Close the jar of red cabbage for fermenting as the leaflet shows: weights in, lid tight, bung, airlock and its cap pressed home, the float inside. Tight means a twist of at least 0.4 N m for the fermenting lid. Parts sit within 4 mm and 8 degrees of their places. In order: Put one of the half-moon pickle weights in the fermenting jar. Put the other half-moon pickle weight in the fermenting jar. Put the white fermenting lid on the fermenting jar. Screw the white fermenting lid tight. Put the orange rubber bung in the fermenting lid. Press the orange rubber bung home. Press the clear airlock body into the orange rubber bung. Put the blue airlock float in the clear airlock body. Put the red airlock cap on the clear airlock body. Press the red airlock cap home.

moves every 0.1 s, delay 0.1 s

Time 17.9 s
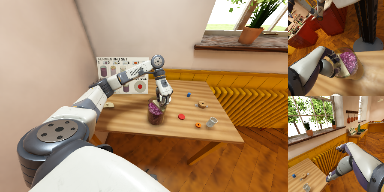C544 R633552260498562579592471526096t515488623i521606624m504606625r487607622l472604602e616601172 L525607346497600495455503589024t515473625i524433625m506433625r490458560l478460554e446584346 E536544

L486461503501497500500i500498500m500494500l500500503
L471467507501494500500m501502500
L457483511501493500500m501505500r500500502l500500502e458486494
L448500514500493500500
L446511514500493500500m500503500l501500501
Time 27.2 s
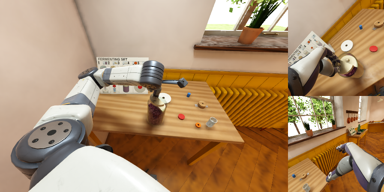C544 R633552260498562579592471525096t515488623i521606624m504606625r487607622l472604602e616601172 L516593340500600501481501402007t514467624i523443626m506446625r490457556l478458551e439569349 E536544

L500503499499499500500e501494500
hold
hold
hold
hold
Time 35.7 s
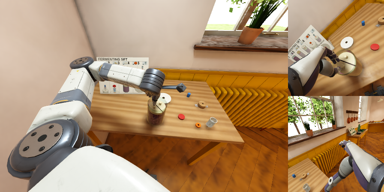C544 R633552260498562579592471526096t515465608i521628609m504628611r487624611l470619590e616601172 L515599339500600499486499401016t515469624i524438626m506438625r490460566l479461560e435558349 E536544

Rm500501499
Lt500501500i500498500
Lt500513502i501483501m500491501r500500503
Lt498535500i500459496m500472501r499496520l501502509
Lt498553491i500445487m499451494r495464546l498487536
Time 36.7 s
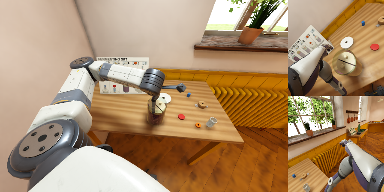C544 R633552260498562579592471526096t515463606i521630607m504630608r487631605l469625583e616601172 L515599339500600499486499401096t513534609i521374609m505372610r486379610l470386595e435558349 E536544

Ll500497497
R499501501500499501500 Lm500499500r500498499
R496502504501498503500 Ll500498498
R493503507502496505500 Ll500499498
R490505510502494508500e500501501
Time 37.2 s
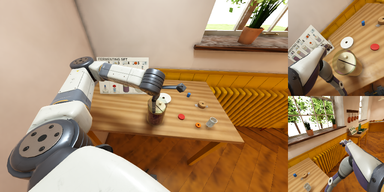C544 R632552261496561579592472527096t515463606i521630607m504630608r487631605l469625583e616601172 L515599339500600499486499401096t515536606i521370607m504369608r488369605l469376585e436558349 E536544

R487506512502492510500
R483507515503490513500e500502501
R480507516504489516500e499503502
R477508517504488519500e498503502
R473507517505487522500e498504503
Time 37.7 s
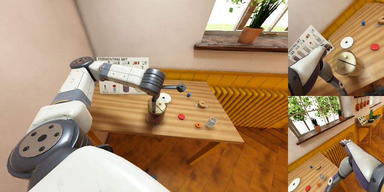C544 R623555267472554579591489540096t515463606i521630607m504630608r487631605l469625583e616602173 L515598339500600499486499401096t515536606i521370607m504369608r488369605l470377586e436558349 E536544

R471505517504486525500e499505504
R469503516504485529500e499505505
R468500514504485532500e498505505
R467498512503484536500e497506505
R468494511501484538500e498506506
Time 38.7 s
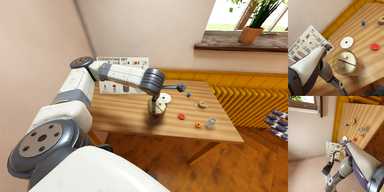C544 R592548279420464547515565575096t515463606i521630607m504630608r487631605l469625583e614608179 L515598339500600499486499401096t515536606i521370607m504369608r488369605l470377586e436558349 E536544

R503484509489482553500e497507508
R511488512487482554500e496508508
R518494516485482554500e496508507
R523500520483481554500e496507508
R526508524482480555500e495507508
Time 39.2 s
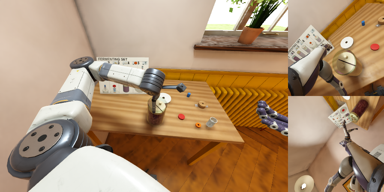C544 R596540285470415543431551552096t515463606i521630607m504630608r487631605l469625583e612611183 L515598339500600499486499401096t515536606i521370607m504369608r488369605l470377586e436558349 E536544

R528516528481479556500e495507508
R528526532479479556500e495508508
R525535534479478554500e495507508
R521543535479478554500e495507508
R516550536479479553500e495507507
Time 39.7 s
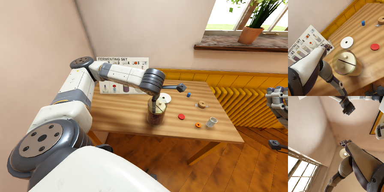C544 R613551302529439573405470513096t515463606i521630607m504630608r487631605l469625583e610615187 L515599339500600499486499401096t515536606i521370607m504369608r488369605l470377586e436558349 E536544

R509557535478479553500e495507507
R502561533479480551500e495506506
R496564530479481551500e495506507
R488563529479482549500e495506508
R476560535477481548500e495507518
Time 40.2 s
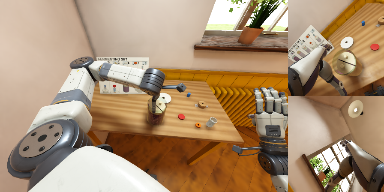C544 R616584321525504597467406512096t515463606i521630607m504630608r487631605l469625583e608618191 L515598339500600499486499401096t515536606i521370607m504369608r488369605l470377586e436558349 E536544

R462555542475480546500e495507530
R449548542474479543500
R440540535474478539500
R437532526475478535500
R436526518476479532500
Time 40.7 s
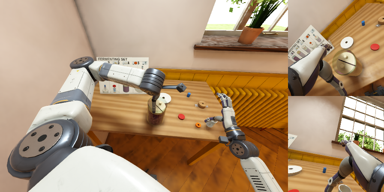C544 R593613339468545583531422554096t515463606i521630607m504630608r487631605l469625583e605621206 L515598339500600499486499401096t515536606i521370607m504369608r488369605l470377585e436558349 E536544

R438520511477480528500
R441515506479481524500
R447510502481482520500
R453507498482484517500e497496522
R459503496484486514500e499494519
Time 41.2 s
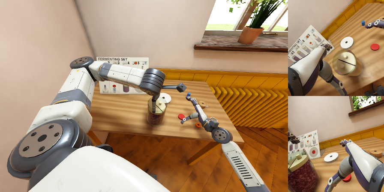C544 R559624344421543544533470589096t515463606i521630607m504630608r487631605l469625583e602621221 L515598339500600499486499401096t515536606i521370607m504369608r488369605l470376585e436558349 E536544

R466502495487488511500e499495516
R473501495489490509500e498496513
R480501495491492506500e498497510
R486499496494495504500e499498507
R493500498497497502500e500499503
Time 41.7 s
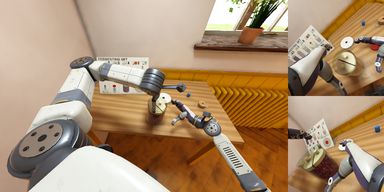C544 R541625340407532517517497599096t515463606i521630607m504630608r487631605l469625583e601619229 L515599339500600499486499401096t515536606i521370607m504369608r488369605l470376585e436558349 E536544

R497500499
hold
hold
Rt500501501i500499501m500499501r500499501l500499501 L500500501t500499501i500502501m500502501r500501501l500501501
L504498507500504500500t500496505i500506505m500505505r500505504l501503504
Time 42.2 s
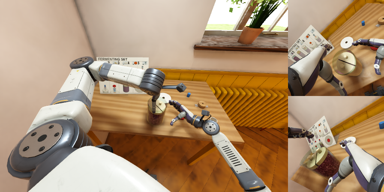C544 R539624339406531513514500599096t515463606i521630607m504630608r487631605l469625584e601618230 L515598339500600499486499401096t515536606i521370607m504369608r488369605l470376585e436558349 E536544

R501500501501501500500 L509496514500508500500r500505504
L513495523500513500500m500504504r500504504
R500500500 L516494528500517500500i500501500m500501500r500502502
L517493531501518499500t500497501i500502501m500502501
L518492531501518499500t500499500i501500500m500501500
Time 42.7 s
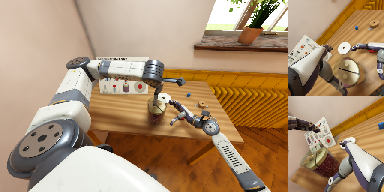C544 R539624340406531514515499599096t515464607i521629608m504629609r487630606l469624584e601618229 L521596349500600498466498406096t515532611i521376612m504375613r488375610l471379589e432557348 E536544

L518493531501519500500t500498501i500501501m500502501e496497500
L518494531500519500500t500496503i500503502m500502501e499497501
L518498531500518499500t500494504i500504503m500503501e501499501
L518502531500518499500t500502499i500499499m500499499
L517508531501519499500t500504498m500498499
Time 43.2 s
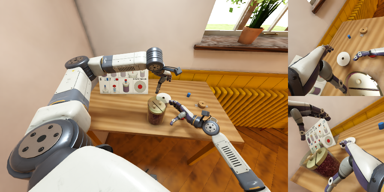C544 R539624340406531514515499599096t515464607i521629608m504629609r487630606l469624584e601618229 L530594366499600499437499423096t515526614i521380614m504378614r488375610l471379589e432557348 E536544

L516514529501519499500i500497498
L513520526500518499500
L511525523500518499500
L509530519501519499500
L507532515501519499500
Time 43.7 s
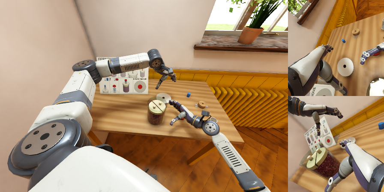C544 R539624340406531514515499599096t515464607i521629608m504629609r487630606l469624584e601618229 L538603380500600499414499448096t515531612i521376612m504376613r488375610l471379589e436561349 E536544

L505534513500518500500
L504535511500518500500
L503535510501518499500
L503535510501519499500
L503534510500519500500e517515500
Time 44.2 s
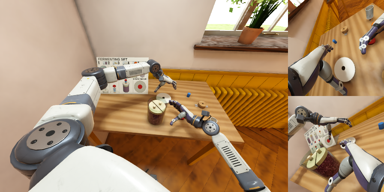C544 R539624340406531514515499599096t515464607i521629608m504629609r487630606l469624584e601618229 L540621386500600500402500480096t515531612i521376612m504376613r488375610l471379589e441570349 E536544

L503534508500518500500
L502528506501514500500
L501519503501510500500
L500509502501506500500
L500505500
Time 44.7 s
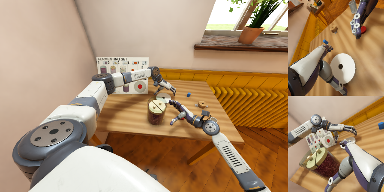C544 R539624339406531514515499599096t515464607i521629608m504629609r487630606l469624584e601618229 L541635389500600500400500506096t515531612i521376612m504376613r488375610l471379589e450577349 E536544

hold
L500501500500500500500
hold
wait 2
R485501502t500504504i500499501r500495504l501497504 L500507500
R471502505t500507505i500495503m500498501 L500514500
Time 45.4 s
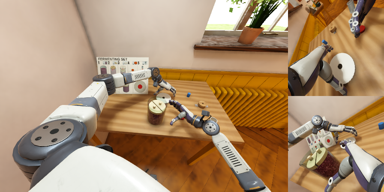C544 R539624340406531514515499599096t515464607i521629608m504629609r487630606l469624584e601618229 L541636389500600500400500507096t515531612i521376612m504376613r488375610l471379589e450578349 E536544

R463501507t500502502i500495504m500495504l501498503 L500519500
R466502506t500504502i500496502m500498501l501499502 L500518500
R476501504t501515508i500492504m500495502 L500513500
R488501502t500501501i500501500m501500500 L500507500
Rt500507504i500496503m500497502
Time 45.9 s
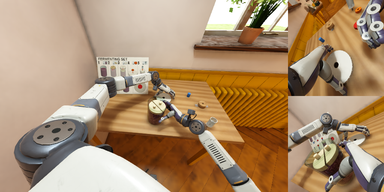C544 R524625342406531514515500599096t515473613i521622612m504625611r487625609l471620589e595620235 L541644389500600500400500507096t515531612i521376612m504376613r488375610l471379589e452582347 E536544

Rt500502501i500498501m500499501r500496503l501497503
Rt500506503i500495502m500497502r500500501l500501500
Rt500492496i500504498m500501501r500501500
hold
Ri500505498
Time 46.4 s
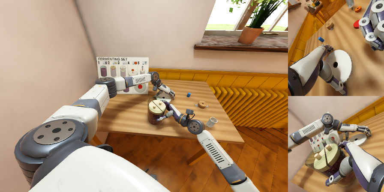C544 R523625342406531514515499599096t515478617i521619614m504623614r487624611l471620589e595620235 L541644389500600500400500507096t515531612i521376612m504376613r488375610l471379589e452582347 E536544

Rt500497498r500500499
hold
Rt500504503i500494505m500493505r500493505l501494506 Lt500495503i500505504m500506504r500506505l501505505
Rt500511507i500487509m500487509r500488508l501488510 Lt500489507i500511508m500512508r500512509l501511510
Rt500512507i500487509m500487508r500488508l501488509 Lt500488507i500512508m500511508r500513508l501511509
Ri500486508m500487507r500488507l500489508 Li500512507m500511507r500507504l501510508
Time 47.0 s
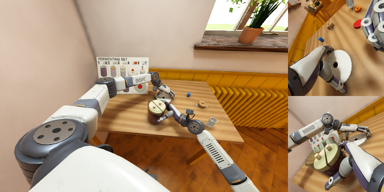C544 R523625342406531514515499599096t515474616i521618617m504618619r487619614l472614595e595620235 L541644389500600500400500507096t515526615i521381616m504381617r488381614l471384594e452582348 E536544

Rt500501501i500493504m500495503r500490505l500495503 Lt500501500i500505503m500504503r500506503l500505503
Rt500490494i500493503m500495502r500496502l500497502 Lt500507495i500501500m500500499l500503502
Rt500495496i500497501m499500500r500495501l500497502 Lt500502498i500501500m500499499
Rt500502500i500495502m500499500r500496500 Lt500496501i500504501m500501500
R498500498t500510504i500493502m500498500 Lt500488505i500509504m500506503
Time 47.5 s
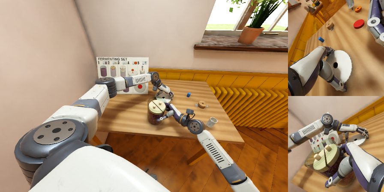C544 R523625343406531515515499599096t515474616i521608623m504606625r487606621l473601604e595620235 L541644389500600500400500507096t515525616i521389621m504388622r488391620l473397603e452582347 E536544

Rt501511504i500492502 Lr500504501l499500500
Ri500493502 Lt500493502m500506502
Ri500494502m500499500 L500501500i499510503m500506501r500504501
Rt500503501i500493502r500497501 Lt498495501i499511503
R500500500 L500500500500500500500
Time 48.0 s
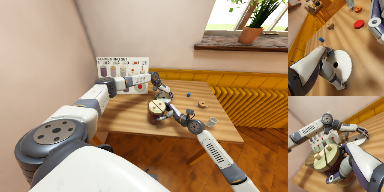C544 R523625342406531514515500599096t515483619i521607624m504605625r488603621l472602604e595620235 L541644389500600500400500507096t516519619i522390622m504390624r488393621l472399604e452582348 E536544

L499495500500499500500
L499488500500498500500
L501480499500493500500
L501477498500486500500
L501476497500481500500
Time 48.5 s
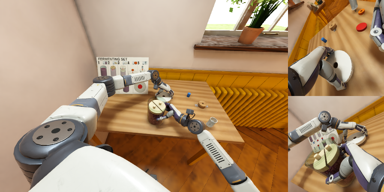C544 R523625342406531514515499599096t516483619i521605624m504605625r488602622l472602604e595620235 L541639389500600500400500500096t515520618i521391622m504391624r488394621l472399604e450580348 E536544

L501476496500480500500
L501476495500481500500
Rt498504501i500494502 L501476495500481500500
L501477494500481500500
L501477494500480500500e496485502
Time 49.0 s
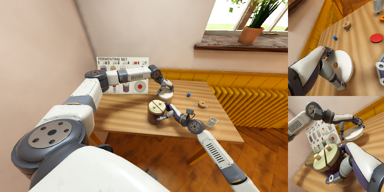C544 R523625342406531514515500599096t515483619i521605624m504605625r488602622l472602604e595620235 L542626387500600501406500465096t515520618i521391622m504391624r488394621l472399604e443573349 E536544

L501477494499480500500
L502477494499480500500
L501477494500480500500
L501477493500481500500
L501478492500481500500
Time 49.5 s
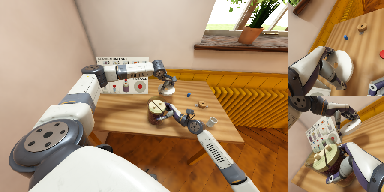C544 R523625342406531514515500599096t515483619i521606624m504605625r488602622l472602604e595620235 L542614384500600501425501434096t515520618i521391622m504391624r488394621l472399604e442567350 E536544

L500478491500481500500
L499478490500480500500
L497480489499480500500t497494502i499509503m501504501r501503501
L496481487499481501500e509490502
L495482485500481501500e510489502
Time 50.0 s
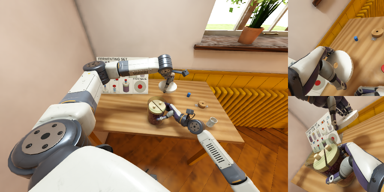C544 R523625342406531514515500599096t515483619i521606624m504605625r488602622l472602604e595620235 L541603379501600500453500412096t515520618i521391622m504391624r488394621l472398604e446563350 E536544

L494484484500481501500e511489502
L493487484500481500500
L491489482500481500500
L490491481499481501500t500494502i499508503
L489493480499481501500
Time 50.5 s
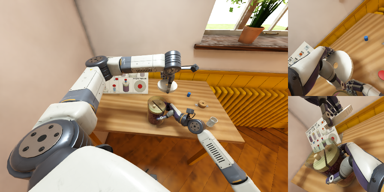C544 R523624342406531514515500599096t515483619i521606624m504605625r488602622l472602604e595620235 L537595370501600501487501401096t514521618i521391622m504391624r488394621l472398604e450558351 E536544

L489495480499480501500e511493501
Re499498499 L488497480500480501500e509486500
L488499480500481500500e507481500
L487500480499481500500e507478499
L487500480499480501500e507477499
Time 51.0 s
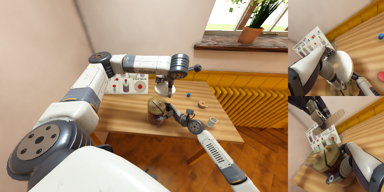C544 R523625342406531514515500599096t515483619i521606624m504605625r488602622l472602604e595620235 L531594360501600501522501403096t515521619i521391623m504391624r488394621l472398604e455554352 E536544

L487501480499480501500e509479498
L487501480499481501500e508477497
Rt499502501 L487502481499481500500e507476496
L487503481499480500500e507478496
L488507481499480500500e508481496
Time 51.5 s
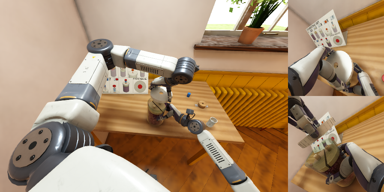C544 R523625342406531514515500599096t515482619i521605624m504605625r488602622l472602604e595620235 L524594349501600501555500417096t515521619i521391623m504391624r488394621l472398604e459541350 E536544

Rr500499500 L489509482499481501500m500503500r500503501l500499500e511482495
Rt499505502 L492510486499484501500e509485496
L495509493500489500500e507492497
L498507497500493500500e504494498
L499503499e503494498
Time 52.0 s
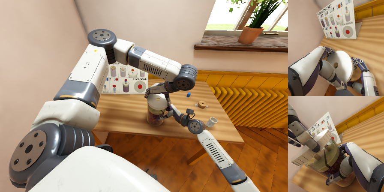C544 R523625343406531514515500599096t514481618i521605624m504604625r488602622l472602604e595620235 L520599343500600501576500435096t515521619i521391623m504391624r488395622l472398603e463533348 E536544

L500501500499499500500e500495499
Rt500505502i499494502
hold
L500499499
hold
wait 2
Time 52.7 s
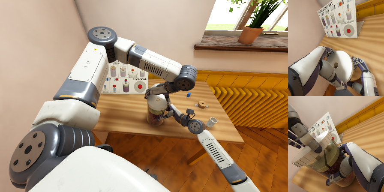C544 R523625342406531514515500599096t514480618i521606624m504604625r488602622l472602604e595620235 L520600343500600500577500437096t515521619i521391623m504391624r488395622l472398603e464532348 E536544

L499500500
L499502501e500497499
L498503502e500494498
L499504502e500493498
L499505501e502494498
L500505500e502494498
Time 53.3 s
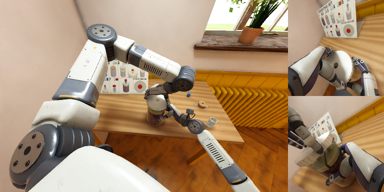C544 R523625342406531514515500599096t514480618i521606624m504604625r488602622l472602604e595620235 L519601343500600500577500436096t515521619i521391623m504391624r488395622l472398603e464530347 E536544

Rt501506502 L500504499e504494497
L500505499t499495501e504494497
L500505500e503495498
L500505500
L500504500
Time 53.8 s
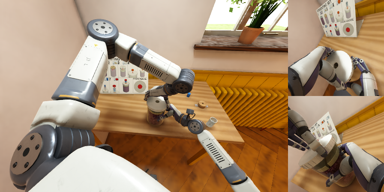C544 R523625342406531514515499599096t514479617i521607624m504604625r488602622l472602604e595620235 L519604343500600500577500437096t515521618i521391623m504391624r488395622l472398603e465527346 E536544

hold
R500500500t503509504r500499500 L500500500500500500500
hold
hold
hold
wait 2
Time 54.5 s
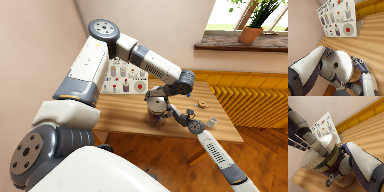C544 R523625342406531514515499599096t515479617i521607624m504605625r487602621l472602604e595620235 L520604343499600501577501436096t515521618i521391623m504391624r488395622l472398603e467527346 E536544

L499500500499503499500
L500500500499521499500
L501500500499541499500
L501501500499552499500e466496499
L501501500499554499500
L501500499499554499500t496494502m501502501r501502501
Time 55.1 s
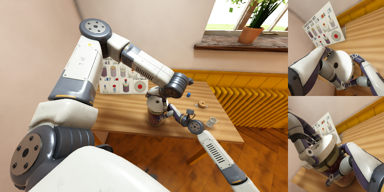C544 R523625342406531515515499599096t515479617i521607624m504605625r487602621l472602604e595620235 L520605343499600500538500407096t516521618i521391623m504391624r487395622l472398603e458526346 E536544

L501500499499553499500e444509495
L501501499499553499500
L500501498499553500500
L499501499499550500500e448518487
L500501499499547499500
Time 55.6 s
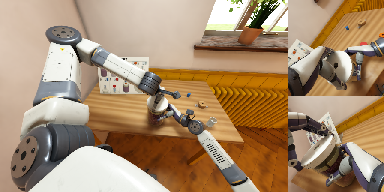C544 R524625342406531515515499599096t515479617i521607624m504605625r487602621l472602604e595620235 L521605343499600501445500417096t515521618i521391623m504391624r488395622l472398603e430532343 E536544

Rt502510504i500493502r500501500 L499501499498542499500
L499501499498538500500e483504492
L499501500499536500500e491506496
Rt503510504r500497501 L500500500499535500500e494516501
L499500500499536500500
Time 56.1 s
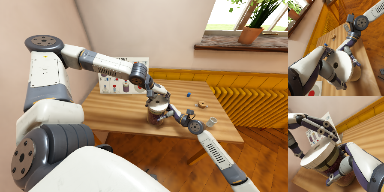C544 R523625342406531514515499599096t515480617i521606624m504605625r487603621l472602604e595620235 L521605342500600501403500477096t515520618i521391623m504391624r487394622l472398603e417536338 E536544

L499501500499537500500
Rr500499500 L499501500500540501500
L499501500500544501500
L499501500500547501500
L498501501500551501500t499495501m500503500r502502500e537502516
